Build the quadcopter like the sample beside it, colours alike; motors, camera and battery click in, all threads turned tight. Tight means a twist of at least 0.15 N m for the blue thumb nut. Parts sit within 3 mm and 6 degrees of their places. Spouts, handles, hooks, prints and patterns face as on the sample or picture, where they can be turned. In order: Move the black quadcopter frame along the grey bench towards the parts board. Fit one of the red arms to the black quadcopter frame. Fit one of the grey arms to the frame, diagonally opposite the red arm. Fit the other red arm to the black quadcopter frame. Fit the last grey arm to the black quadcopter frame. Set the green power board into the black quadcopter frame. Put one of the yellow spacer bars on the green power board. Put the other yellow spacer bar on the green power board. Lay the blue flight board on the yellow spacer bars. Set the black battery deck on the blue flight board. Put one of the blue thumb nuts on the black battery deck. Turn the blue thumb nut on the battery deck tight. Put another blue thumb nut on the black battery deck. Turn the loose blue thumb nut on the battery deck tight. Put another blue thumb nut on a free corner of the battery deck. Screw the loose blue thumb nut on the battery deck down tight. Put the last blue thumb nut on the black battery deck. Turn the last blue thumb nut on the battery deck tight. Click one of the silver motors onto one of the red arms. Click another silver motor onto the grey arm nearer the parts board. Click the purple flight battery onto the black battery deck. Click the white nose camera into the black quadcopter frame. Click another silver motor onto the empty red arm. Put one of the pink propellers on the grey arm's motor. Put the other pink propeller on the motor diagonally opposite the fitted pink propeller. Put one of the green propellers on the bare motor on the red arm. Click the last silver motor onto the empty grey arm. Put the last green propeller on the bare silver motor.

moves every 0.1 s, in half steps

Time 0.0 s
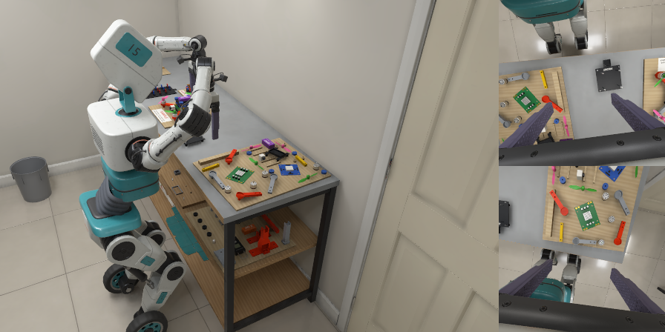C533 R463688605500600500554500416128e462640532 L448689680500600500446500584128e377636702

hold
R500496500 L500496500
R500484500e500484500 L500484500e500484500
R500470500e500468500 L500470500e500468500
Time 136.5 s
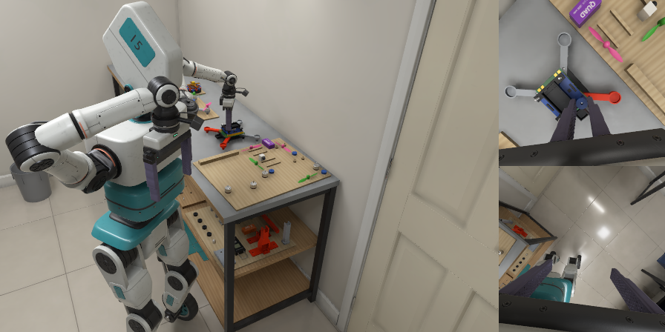C533 R453658469500600500454500411128e390610433 L480737708500600500484500401024e421645669

L500508500500604500500
L500508500500602500500
L500508500500602500500
L500508500500604500500e491520501
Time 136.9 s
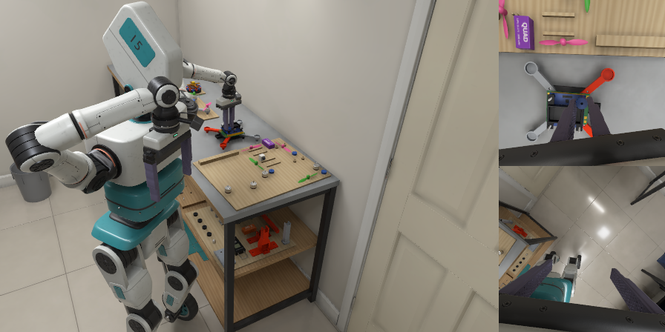C533 R453658469500600500454500411128e390610433 L480737708500600500420500440024e420648669

L500508500500604500500e491522501
L500508500500604500500e494520502
L500508500500604500500e497516502
L500508500500604500500e493516500
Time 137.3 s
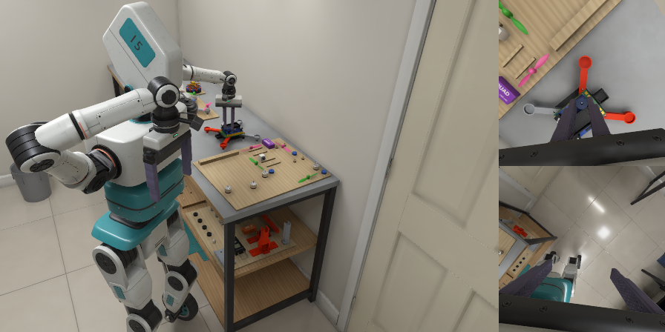C533 R453658469500600500454500411128e390610433 L480737708500600500401500512024e418651669

L500508500500598500500
L500504500500578500500
L500502500500552500500
L500500500500526500500
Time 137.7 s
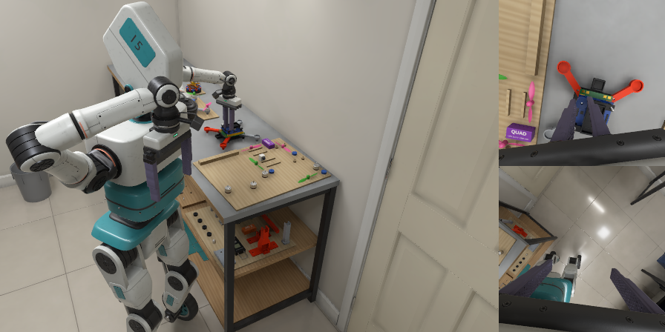C533 R453658469500600500454500411128e390610433 L480737708500600500423500564024e417653669

hold
L500500500500502500500
hold
L500500500500500500510
L500500500500500500508
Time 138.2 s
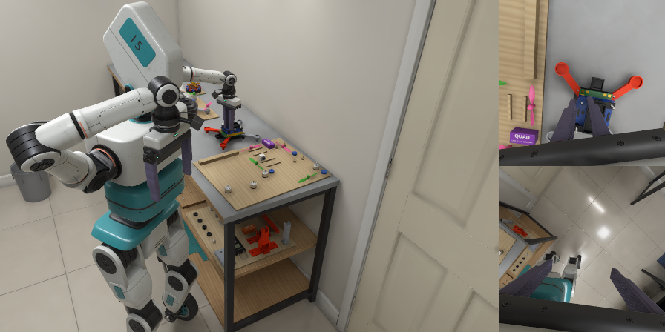C533 R453658469500600500454500411128e390610433 L480737708500600500426500567024e417653669

hold
hold
hold
hold
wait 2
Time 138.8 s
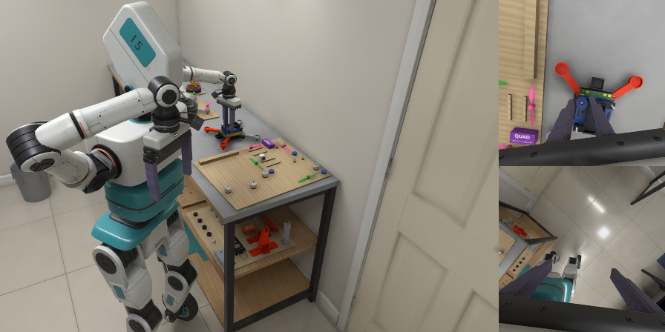C533 R453658469500600500454500411128e390610433 L480737708500600500426500567032e417653669

L500500500500454500500
L500498500500410500500e503494501
L500498500498392501500
L500500500499390498500
